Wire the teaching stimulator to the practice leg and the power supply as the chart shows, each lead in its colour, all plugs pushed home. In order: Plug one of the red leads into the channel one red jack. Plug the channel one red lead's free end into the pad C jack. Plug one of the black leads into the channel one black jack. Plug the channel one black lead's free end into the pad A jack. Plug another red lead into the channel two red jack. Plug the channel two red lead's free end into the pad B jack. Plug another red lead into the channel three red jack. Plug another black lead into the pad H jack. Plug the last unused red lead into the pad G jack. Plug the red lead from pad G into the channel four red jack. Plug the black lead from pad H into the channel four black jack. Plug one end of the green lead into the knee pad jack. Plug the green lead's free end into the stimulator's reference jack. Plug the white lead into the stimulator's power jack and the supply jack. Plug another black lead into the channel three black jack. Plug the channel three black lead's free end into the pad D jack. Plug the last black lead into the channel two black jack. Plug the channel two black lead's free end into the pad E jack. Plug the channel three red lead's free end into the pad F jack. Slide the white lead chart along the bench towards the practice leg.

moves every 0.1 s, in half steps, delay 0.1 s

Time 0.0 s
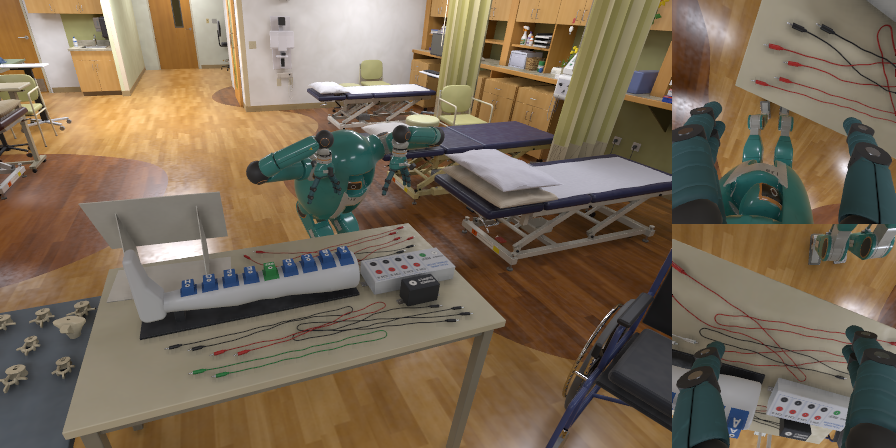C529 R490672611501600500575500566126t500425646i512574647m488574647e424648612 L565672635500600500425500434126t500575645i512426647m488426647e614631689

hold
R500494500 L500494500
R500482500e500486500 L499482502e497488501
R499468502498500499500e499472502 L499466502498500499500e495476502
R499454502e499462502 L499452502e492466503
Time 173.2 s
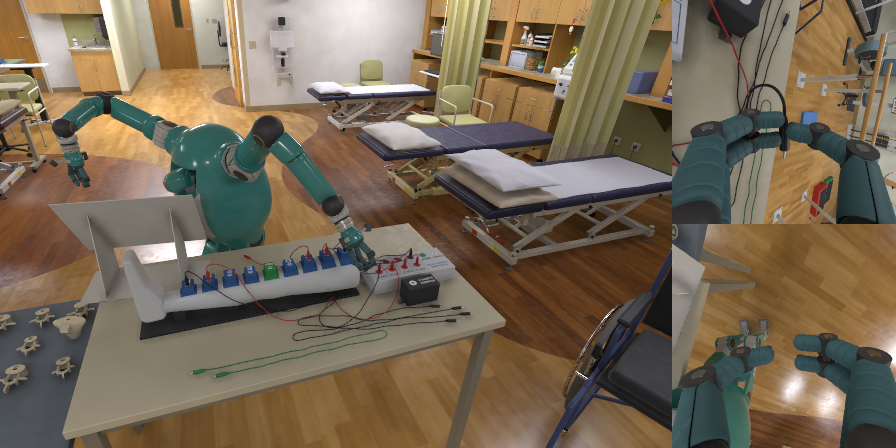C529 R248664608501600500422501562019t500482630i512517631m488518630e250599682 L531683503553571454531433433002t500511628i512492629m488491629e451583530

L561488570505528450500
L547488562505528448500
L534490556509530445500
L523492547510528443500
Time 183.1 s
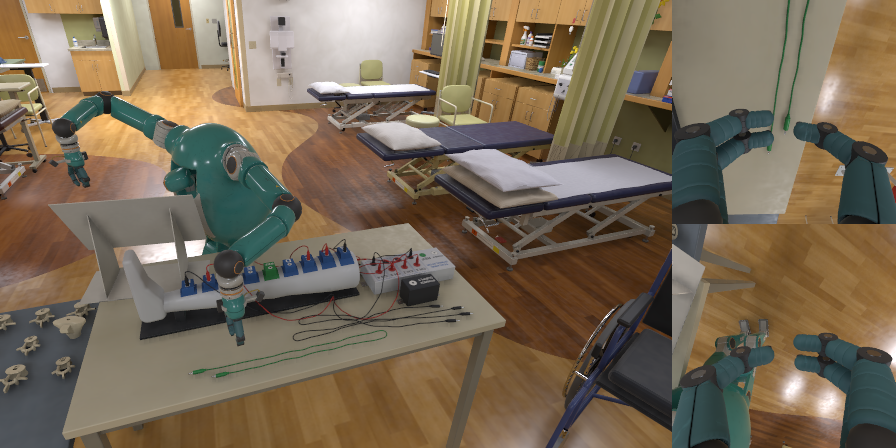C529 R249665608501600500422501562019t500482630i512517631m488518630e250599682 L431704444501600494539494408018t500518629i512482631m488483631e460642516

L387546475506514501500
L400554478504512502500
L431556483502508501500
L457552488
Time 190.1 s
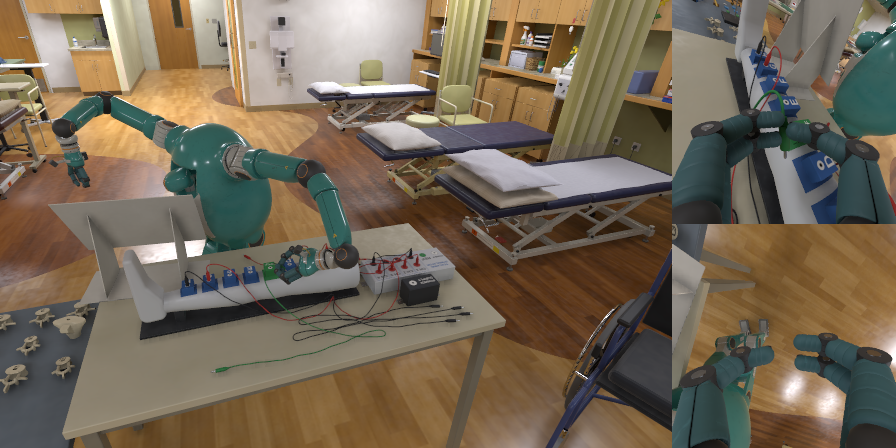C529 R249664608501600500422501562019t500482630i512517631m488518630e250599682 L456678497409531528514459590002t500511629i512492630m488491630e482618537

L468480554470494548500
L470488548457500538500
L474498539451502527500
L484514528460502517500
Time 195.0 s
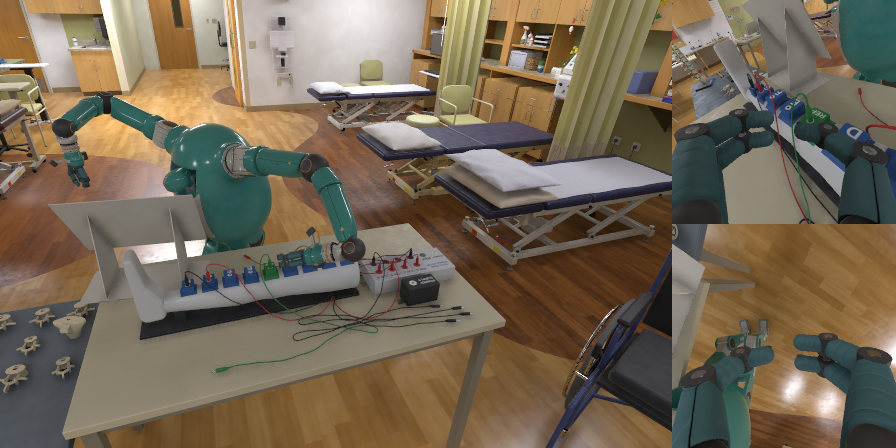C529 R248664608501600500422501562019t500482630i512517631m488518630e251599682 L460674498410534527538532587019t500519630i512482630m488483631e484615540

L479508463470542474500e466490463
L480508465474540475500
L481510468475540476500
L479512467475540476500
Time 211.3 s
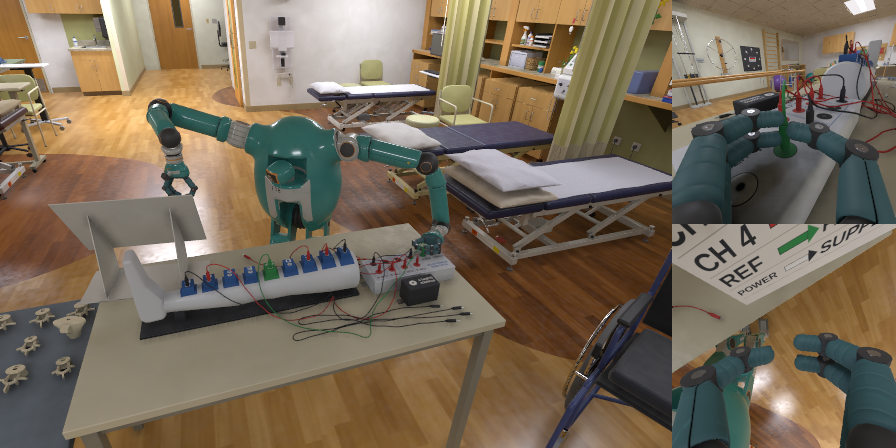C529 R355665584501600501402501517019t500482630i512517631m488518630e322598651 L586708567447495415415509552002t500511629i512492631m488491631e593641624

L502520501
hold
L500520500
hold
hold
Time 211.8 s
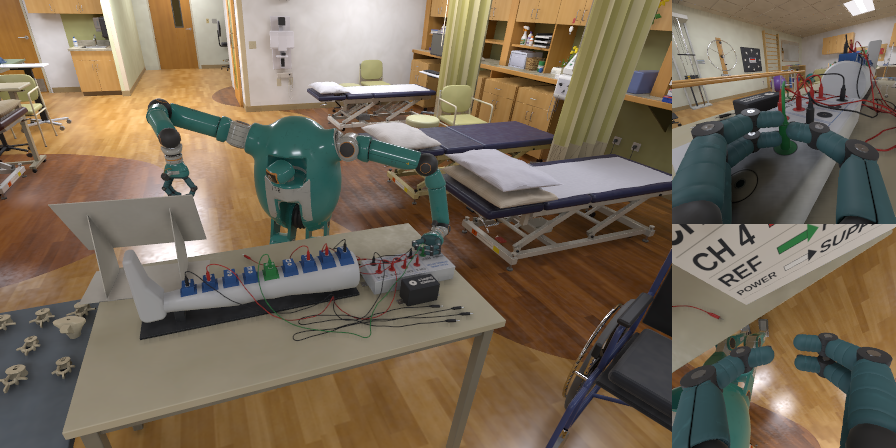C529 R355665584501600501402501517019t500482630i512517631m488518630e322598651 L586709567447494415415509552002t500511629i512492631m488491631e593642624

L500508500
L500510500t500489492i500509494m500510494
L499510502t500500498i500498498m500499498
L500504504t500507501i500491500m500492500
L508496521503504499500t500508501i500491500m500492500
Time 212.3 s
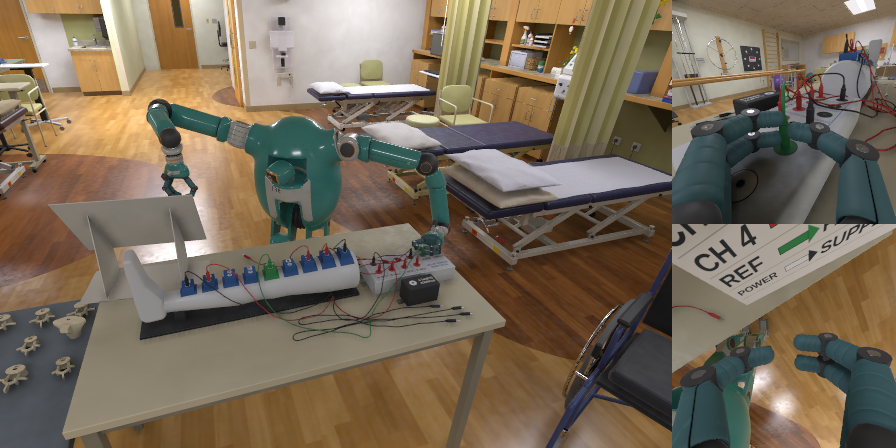C529 R355665584501600501402501517019t500482630i512517631m488518630e322599651 L586709567448495415415509552003t500511629i512491631m488490631e593641624

L515482541502508495500t500507501i500493501m500492500
L513470560505520485500t500503500i500497500m500496500
L502462571508532477500m500499500
L491460566512540473500m500501500
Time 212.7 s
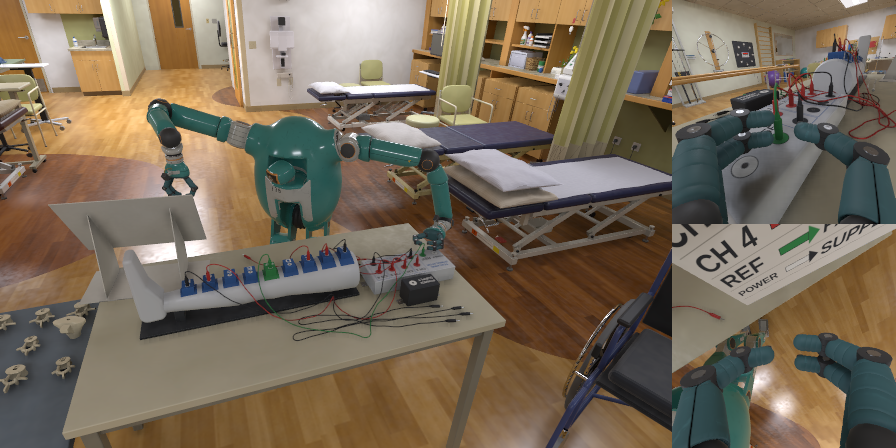C529 R355664584501600501402501517019t500482630i512517631m488518630e322598651 L588706576441500419420512559019t500519630i512483631m488482630e594636626

L478462560514546467500t500499500
L462462551511548465500
L444464543507548468500
L418472528503544473500
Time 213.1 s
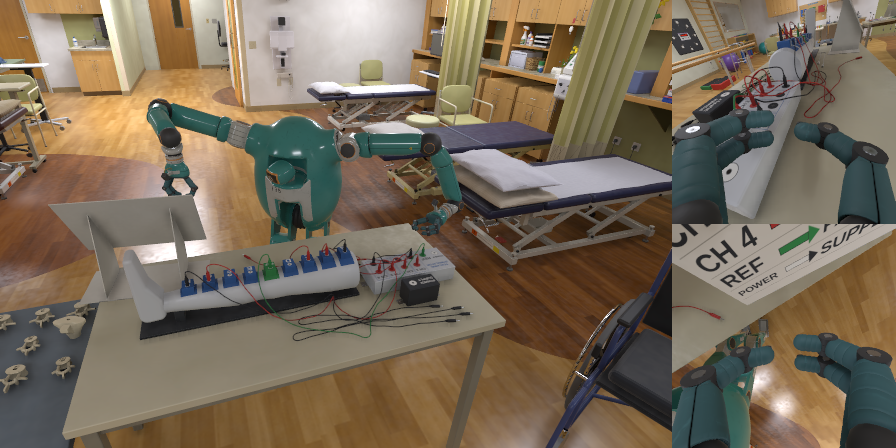C529 R355664584501600501402501517019t500482630i512517631m488518630e322598651 L583697590421523443447522582019t500518630i512482630m488483630e593618627

L396480513495538481500
L382490501488530488500
L377496488483522495500
L376500479481516503500
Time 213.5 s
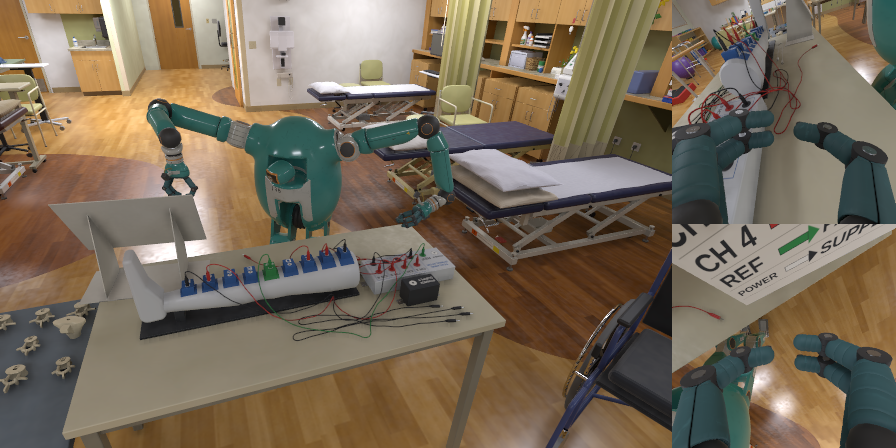C529 R355664584501600501402501517019t500482630i512517631m488518630e322598651 L561693594413534464475531592018t500518630i512482630m488483630e589603627

L376504474482510507500
L378508470484506506500
L379508467489504504500
L378506464499502502500
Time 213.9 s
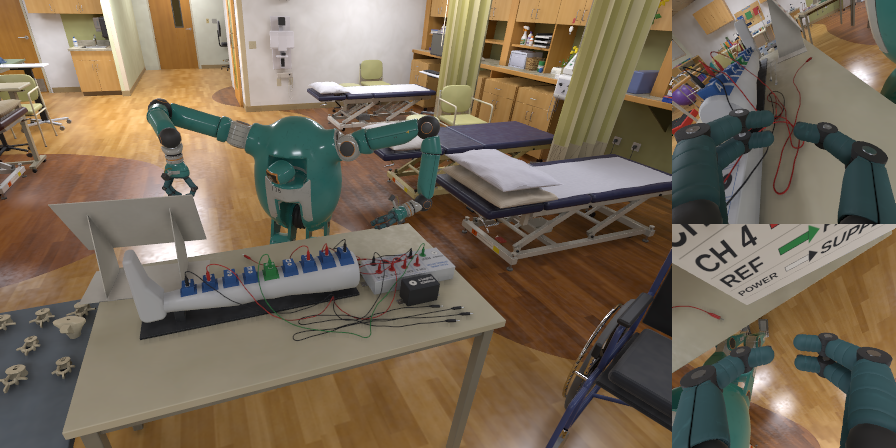C529 R355664584501600501402501517019t500482630i512517631m488518630e322598651 L534693589409527468481543588018t500518630i512482630m488483630e590605626

L379506462507500499500
L382508460515498496500
L384508456525494493500
Re498500499 L389506454534492491500e495546456
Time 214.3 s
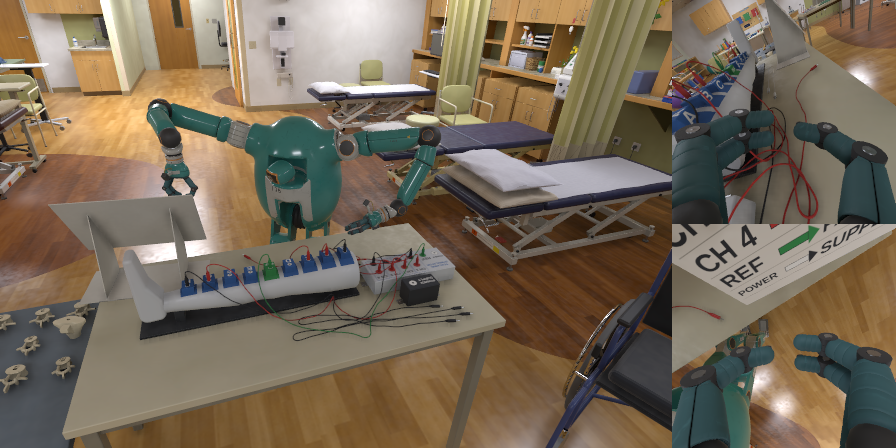C529 R355664584501600501402501517019t500482630i512517631m488518630e322598651 L508695581409528470482539590018t500518630i512482630m488483630e591614622

L398506453541490487500
L414506458539490486500
L430506465536490487500
L435504463534490487500
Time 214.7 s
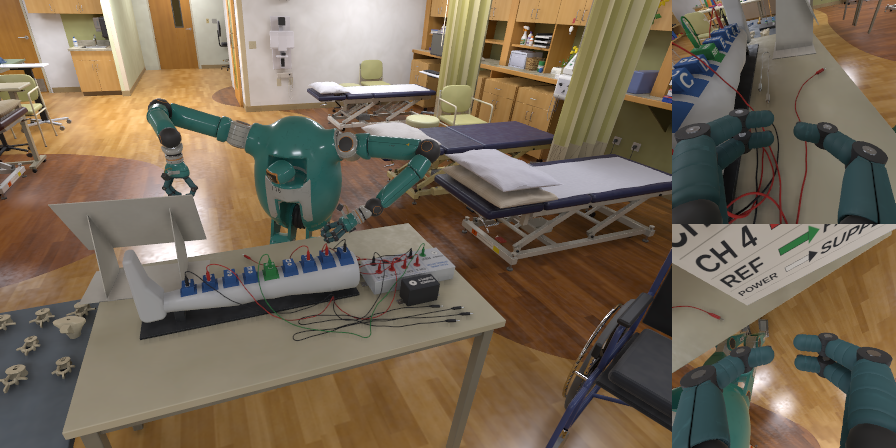C529 R355664584501600501402501517019t500482630i512517631m488518630e322598651 L485697571414544474479515597018t500518630i512482630m488483630e589624611

L429504458537490481500
L423506456539492476500
L418506453536494468500
L414504452533496460500
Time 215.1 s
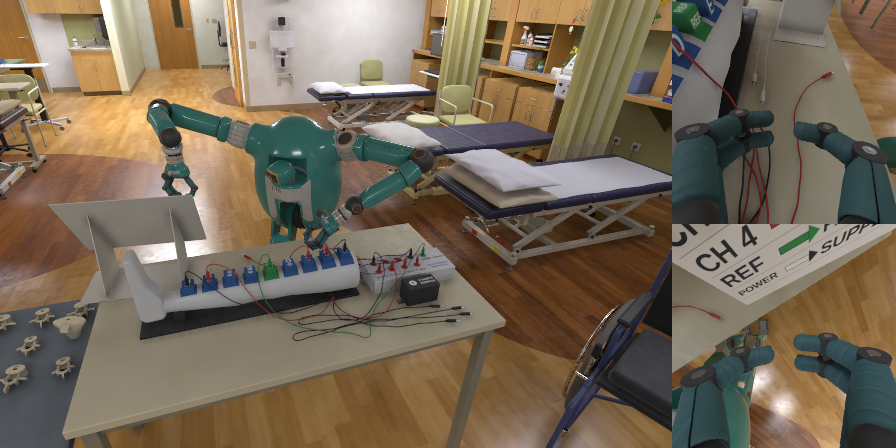C529 R356664584501600501402501517019t500482630i512517631m488518630e322598651 L470699563422561484473491596018t500518630i512482630m488483630e578627592

L420504454525498452500
L432504457516504444500e361474409
L442506462507508440500
L449508467502512440500
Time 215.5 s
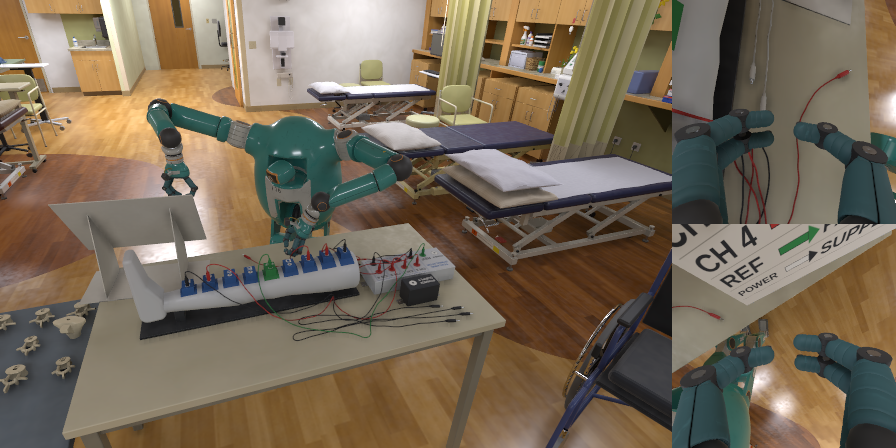C529 R355664584501600501402501517019t500482630i512517631m488518630e322599651 L452701552454589499468485593018t500518630i512482630m488483630e544622566

L456522472501512442500
L463538475499510447500
L473548482499508462500
L484552491499506478500
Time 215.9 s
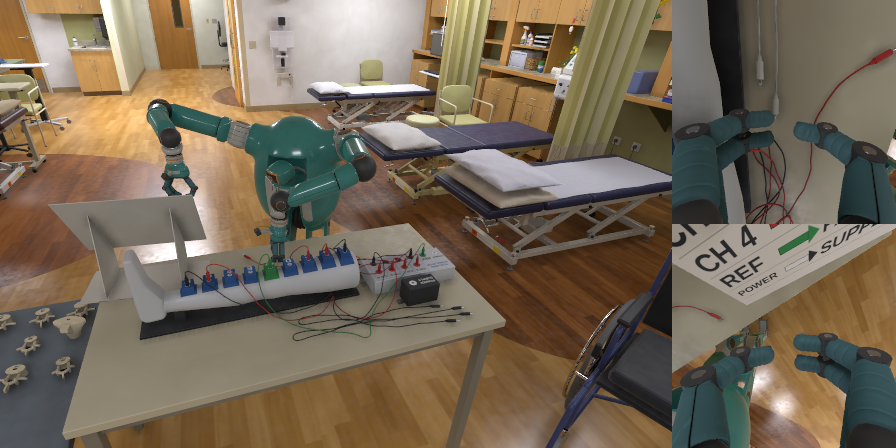C529 R355664584501600501402501517019t500482630i512517631m488518630e322599651 L445706547490599502471495596018t500518630i512482630m488483630e520622560

L495536498
L500514500499500497500
hold
hold
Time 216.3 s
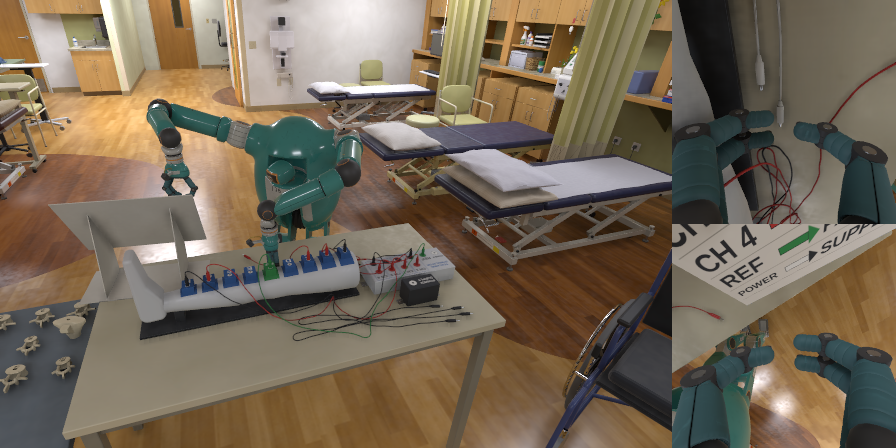C529 R355664584501600501402501517019t500482630i512517631m488518630e322599651 L443713545500600502473498596018t500518630i512482630m488483630e511626559

L503534499497498501500
L507564499497496501500
L509568500499494502500
L507554499497496501500
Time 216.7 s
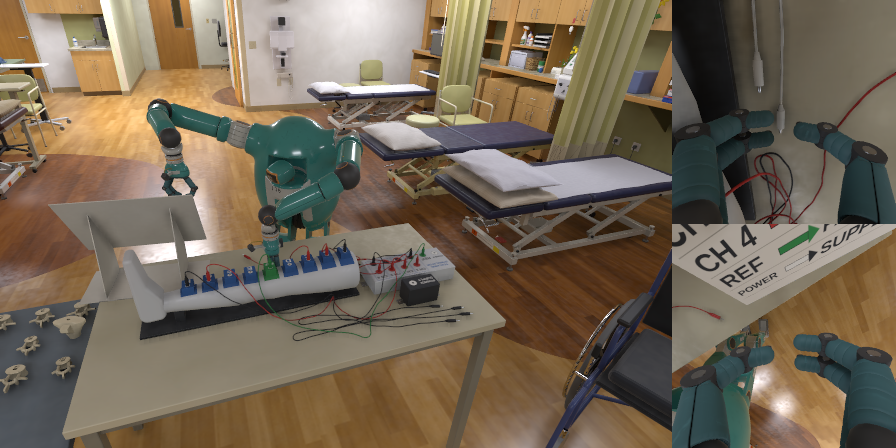C529 R355665584501600501402501517019t500482630i512517631m488518630e322599651 L444720545500600501472499596018t500518630i512482630m488483630e510630560

L504542500497498501500
L502532501
L500516500
hold
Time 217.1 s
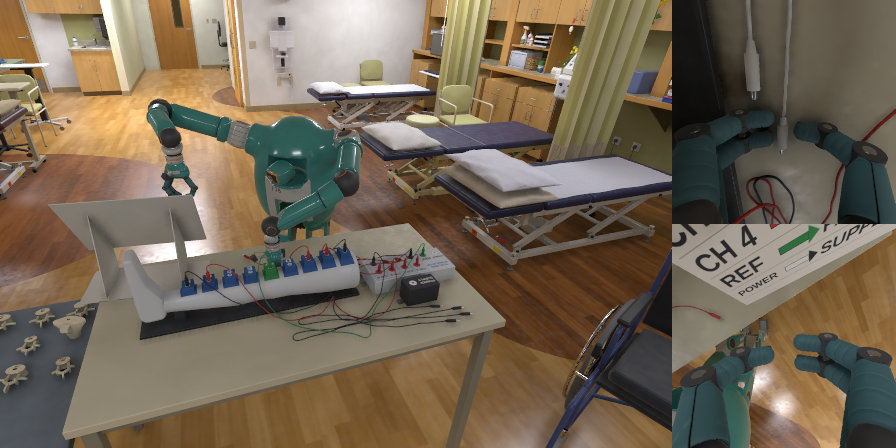C529 R355664584501600501402501517019t500482630i512517631m488518630e322599651 L445730545499600500470500595018t500518629i512483630m488483630e510636560

Lt500501501i500500501
hold
Lt500498501i500503501m500503501
L501506503t500496501i500504501m500504501
L501502503i500504501
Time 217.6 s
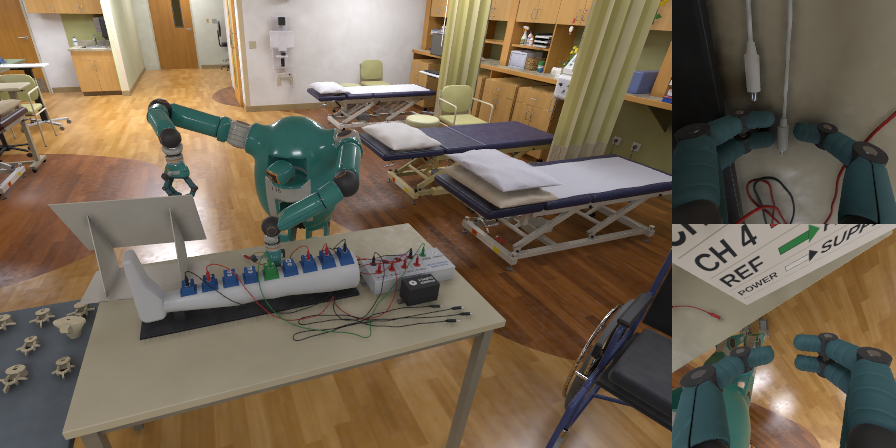C529 R355665584501600501402501517019t500482630i512517631m488518630e322599651 L445730545499600499470500595017t500517629i512483630m488484630e510636560

Lt500497501i500504501m500504501
L502502501t500497500i500505500m500504500
Lt500497500i500505500m500505500
L500502500t500502500i500505500m500500501
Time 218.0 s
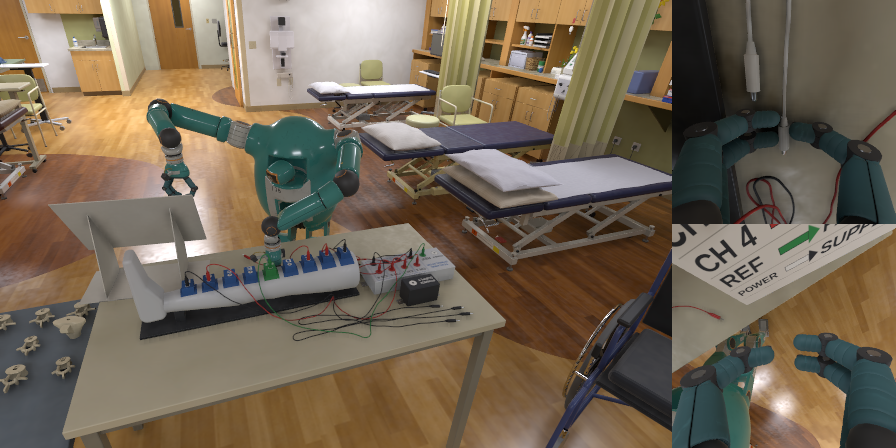C529 R355664584501600501402501517019t500482630i512517631m488518630e322599651 L445729545499600499470500595007t500513629i512489631m488489630e510636560

Lt500498499i500502499m500502499
Lt500491494i500506496m500507496
L501502503t500484489i500511492m500512492
Lt500483488i500514491m500514491
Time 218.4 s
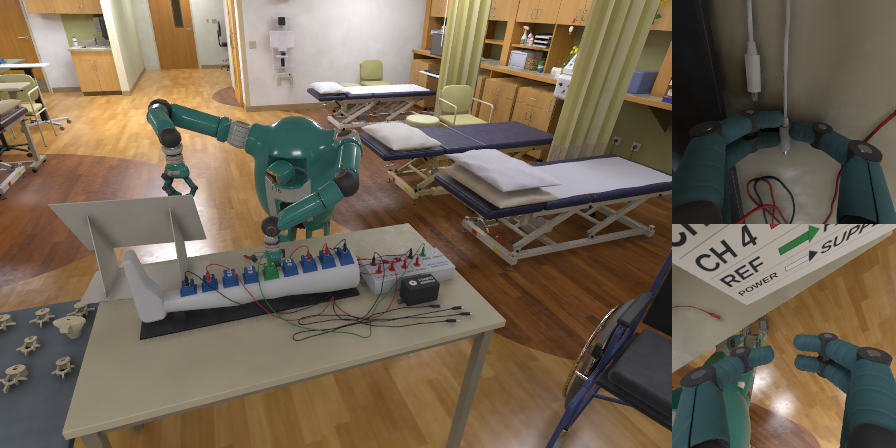C529 R355664584501600501402501517019t500482630i512517631m488518630e322599651 L445729545499600499470500595005t500512629i512491630m488490630e510636560

Lm500514492
hold
L500500500
Lt500484489m500514492
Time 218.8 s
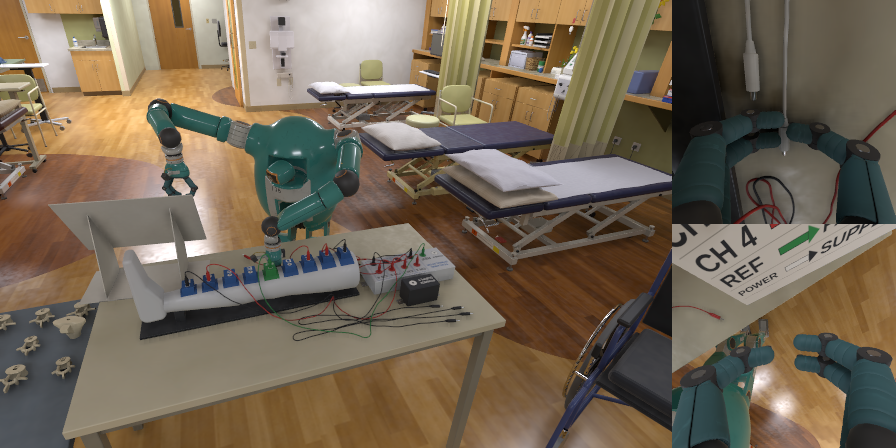C529 R355664584501600501402501517019t500482630i512517631m488518630e322599651 L445730545499600500470500595002t500511628i512492629m488491629e510636560

R502498501500502500500 L499496502
R512484507500508500500 L497476507
R526468511500516500500 L495452517
R550464496500530500500 L489432541499504502500
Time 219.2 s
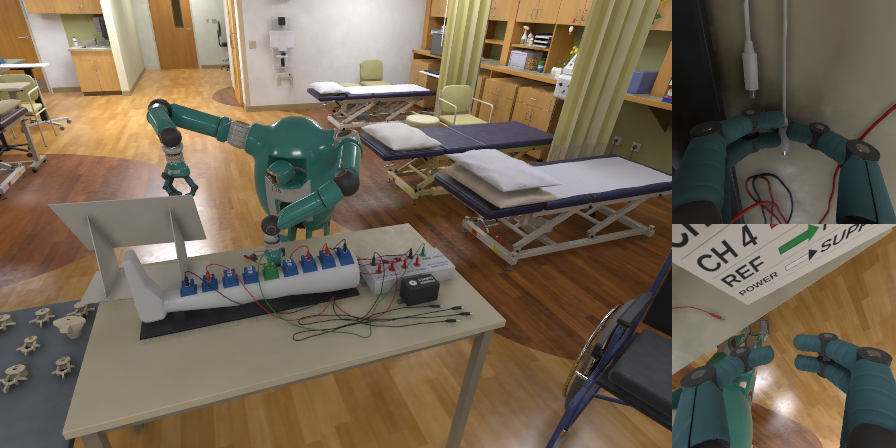C529 R356663585501600501402501520019t500482630i512517631m488518630e322598651 L444727546499600500470500595002t500511628i512492629m488491630e510634560

R572470475502540501500 L484424567499506506500
R582480457502548501500e531470420 L492426588499510508500
R583488449503554499500 L508436602498512510500
R580494448500558500500 L528444602498514510500
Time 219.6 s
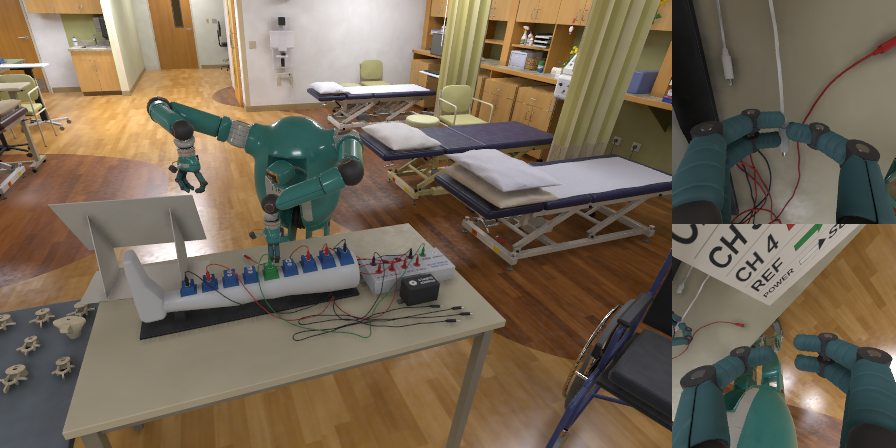C529 R370656580500600501412500547019t500482630i512517631m488518630e326594640 L442712559495600498474500597002t500511628i512492629m488491629e514623559

R577500449500558500500 L542454593500514509500
R572506451500560500500 L545466572501510507500e547470507
R567510451500560500500 L537478549500506504500
R565512452500560500500e552486440 L520488524501504503500
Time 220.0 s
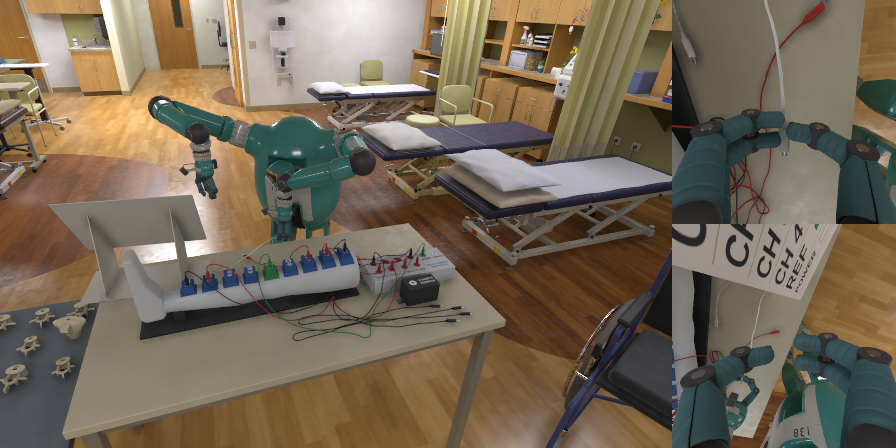C529 R387656569500600501440499580019t500482630i512517631m488518630e336590623 L450701579488599498483500599002t500511628i512492629m488491629e524615561

R562516453500560500500e555488443 L505498509
R562520453500560500500e556492446
R559528454500560500500 L500502500
R557530455500562500500
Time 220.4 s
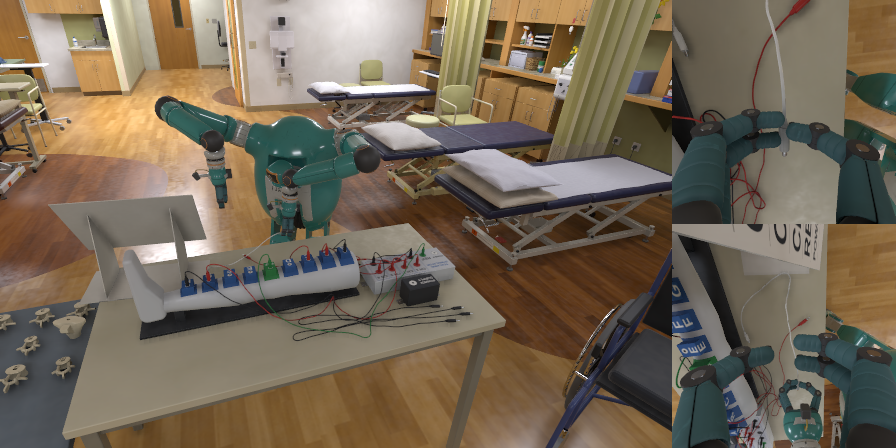C529 R401660559500600501482499598019t500482630i512517631m488518630e349587610 L452700582487599498485500599002t500511628i512492629m488491629e526614562

R553534458500560500500
R551544459500560500500
R550552461500560500500
R545560463500560500500
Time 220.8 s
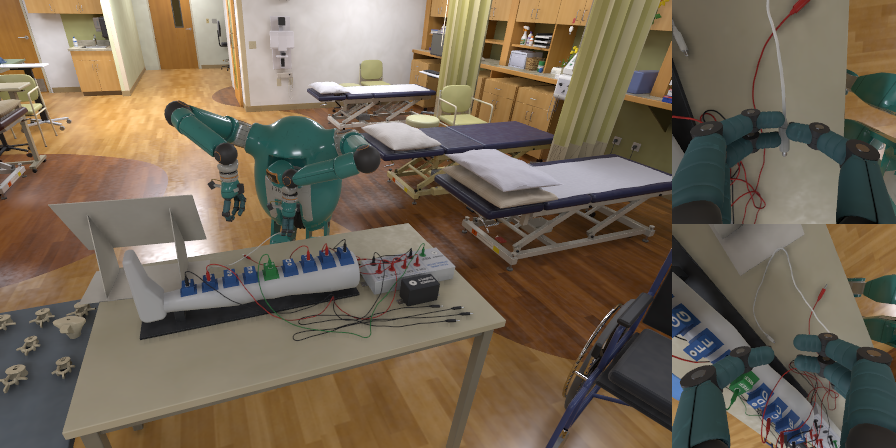C529 R413667549500600501527499596019t500482630i512517631m488518630e361590599 L452700582487599498485500599002t500511628i512492629m488491629e527614562

R539564465498560499500
R535572470498560499500
R532580472500558500500
R528588475500556500500
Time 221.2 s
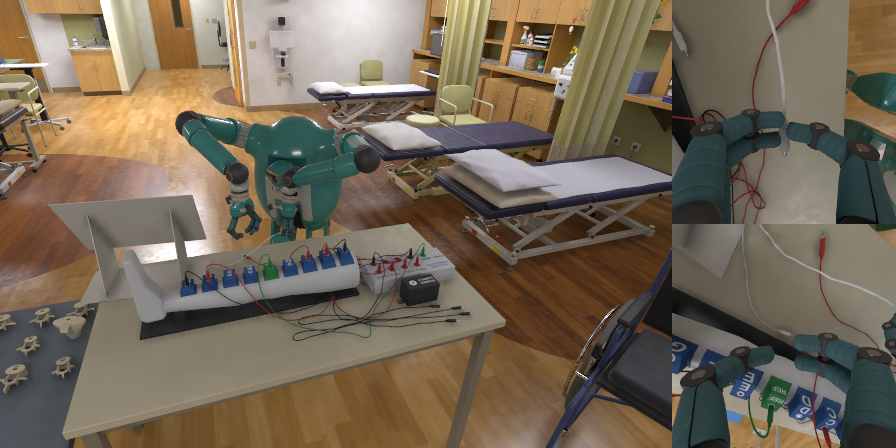C529 R423682541501600500567499574019t500482630i512517631m488518630e372597590 L452700582487599498485500599002t500511628i512492629m488491629e526614562

R526594476499554502500e549548473
R520596480499550502500e545552476
R514592484500542500500e535556480
R508580491498526499500
